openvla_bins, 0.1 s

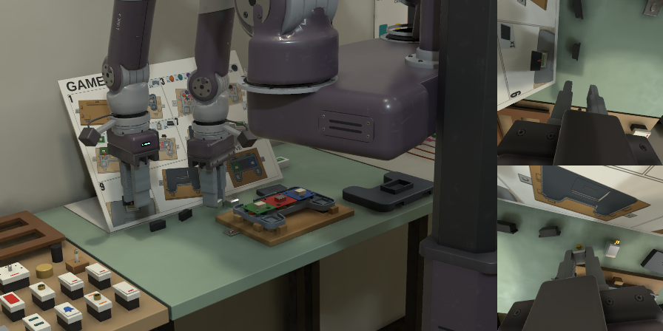R -66 61 1436, 3 95 31, 47 -29 83, 19. L -197 55 1324, 3 95 32, 61 23 -75, 26. Base. Camera 546, -4 -95 -32

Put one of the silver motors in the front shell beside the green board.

138 121 115 129 138 131 35 128 128 128 128 128 128 71 128 128 128
